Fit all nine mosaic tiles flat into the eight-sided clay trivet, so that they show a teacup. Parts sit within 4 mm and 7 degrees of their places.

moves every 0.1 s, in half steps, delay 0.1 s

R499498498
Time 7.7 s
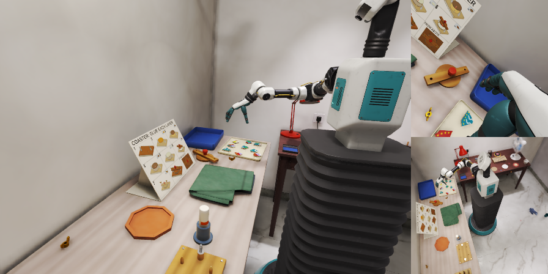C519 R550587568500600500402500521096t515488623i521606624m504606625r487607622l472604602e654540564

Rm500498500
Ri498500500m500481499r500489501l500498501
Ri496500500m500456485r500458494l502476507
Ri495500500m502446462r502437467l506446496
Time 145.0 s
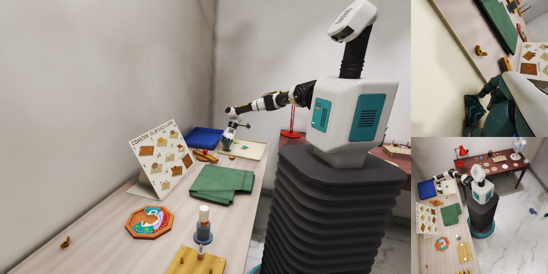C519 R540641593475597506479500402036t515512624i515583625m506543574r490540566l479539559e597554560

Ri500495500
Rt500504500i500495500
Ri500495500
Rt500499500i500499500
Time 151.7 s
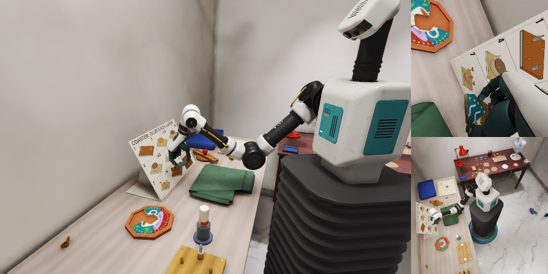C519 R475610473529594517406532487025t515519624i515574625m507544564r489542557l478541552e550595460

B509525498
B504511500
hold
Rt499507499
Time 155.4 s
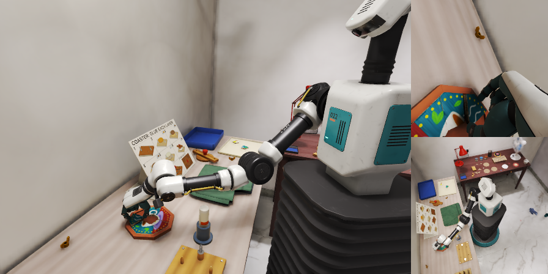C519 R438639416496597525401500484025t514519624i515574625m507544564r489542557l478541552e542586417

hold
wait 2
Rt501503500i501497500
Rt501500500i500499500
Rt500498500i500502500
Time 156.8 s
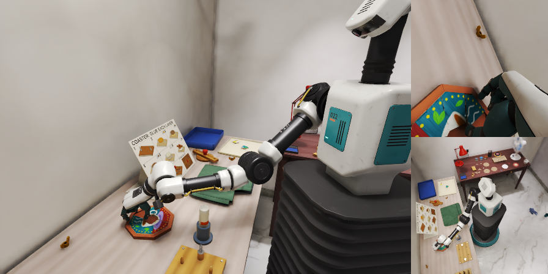C519 R438639416496597525401500484031t515515624i515579625m507544571r490542561l479539556e542586418

R495496497r500500502l500500502
R495496497
R495496497
R496496495r500499501l500501501
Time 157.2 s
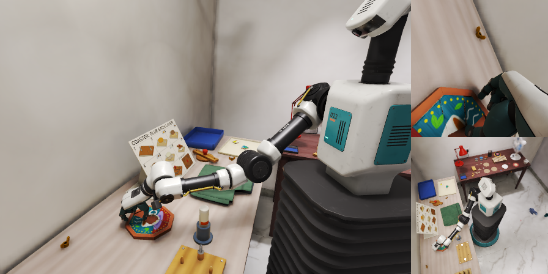C519 R437639416496597525401500485032t515515624i515579625m506544574r490542564l479538558e541584418

hold
R503492498
R507486499r500499501
R507484499
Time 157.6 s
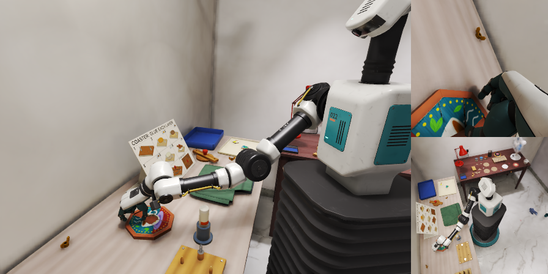C519 R436639415496597525401500485032t515514624i515579625m506544574r490541565l478539559e540583417

hold
hold
hold
hold
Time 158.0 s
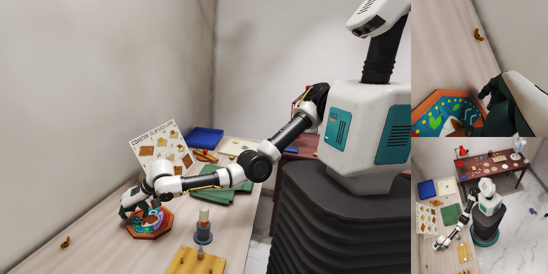C519 R437638415496597525401500484032t515514624i515579625m506544574r490540566l478539560e541584417

R501496502
R496496508500500503500
R492498516499500508500
R489498521497500510500
R490496520499500508500
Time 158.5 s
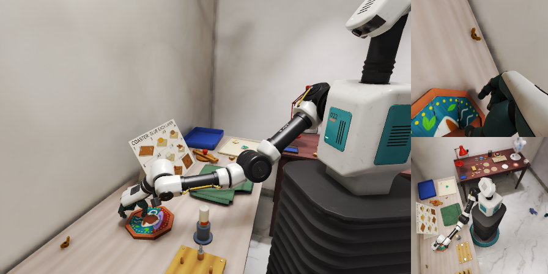C519 R435638418493597525401497484032t515514624i515579625m506544574r490540566l478539560e541584418

R494494512
R500500503
R502506499
R502510499
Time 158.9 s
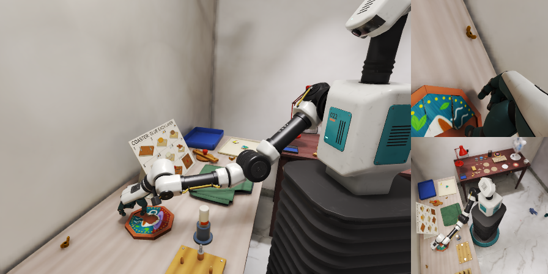C519 R434638420490596524401494484032t515514624i515579625m506544574r490540566l478539560e541585420

R500508497
R501502494
R501496494
R501496494
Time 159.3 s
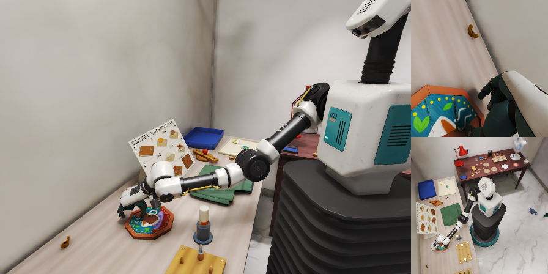C519 R433640420490596525401494484032t515514624i515579625m506544574r490540566l478539560e540585420

R501496494
R499496496
hold
R502492499
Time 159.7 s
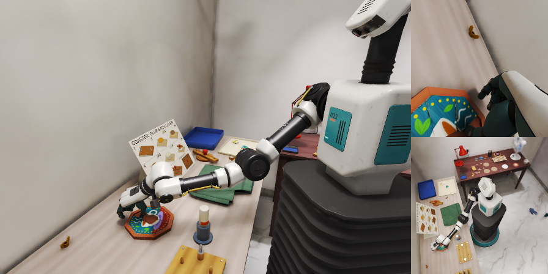C519 R433640419490596524401494484032t515514624i515579625m506544574r490540566l478539560e540584420

R504484502
R504478502
R504482502
hold
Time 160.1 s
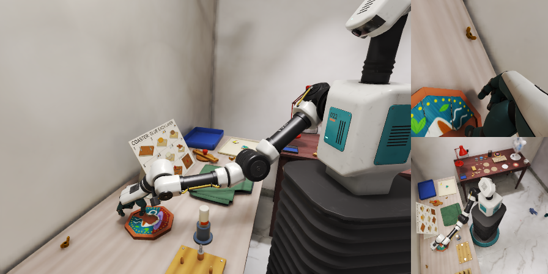C519 R433638419490596525401494484032t515514624i515579625m506544574r490540566l478539560e540584420

hold
hold
R500482500498502501500t500496500i500504500
R498466504498504501500
R498444514497508500500
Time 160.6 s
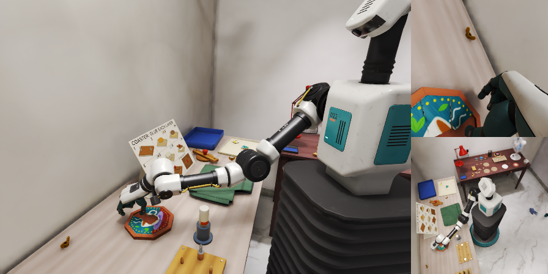C519 R433636420490597524401494485033t515513624i515580625m506544574r490540566l478539560e540585420

R498428524496514498500
R497410538490522497500
R497400548488528497500
R503396559486532495500
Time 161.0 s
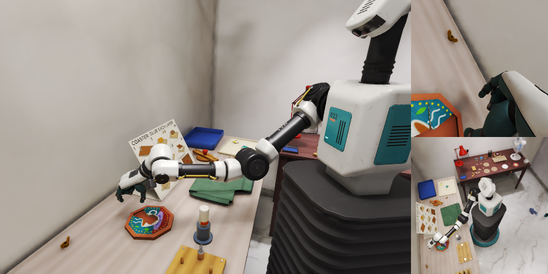C519 R432623424493598521400494495038t515510624i515583625m506544574r490540566l478539560e539583421

R509398564485534494500
R513404569485534494500
R518408572483534495500
R525418577483536495500
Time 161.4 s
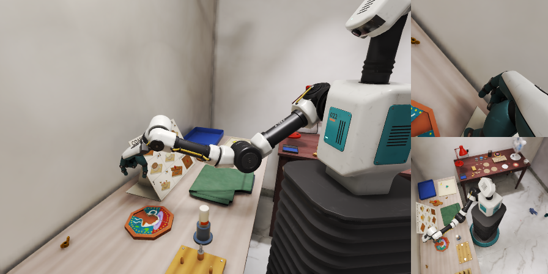C519 R434603437500599511402498519038t515510624i515583625m506544574r490540566l478539560e534579427

R528422582484536492500
R532432589484536492500
R536438594485536494500
R540452600488534494500
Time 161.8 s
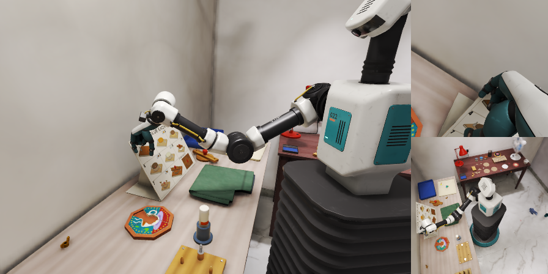C519 R438589451505600500408504540038t515510624i515583625m506544574r490540566l478539560e529575437

R540462600489532493500
R543474604491530492500
R544482605492528493500
R545490607495526494500
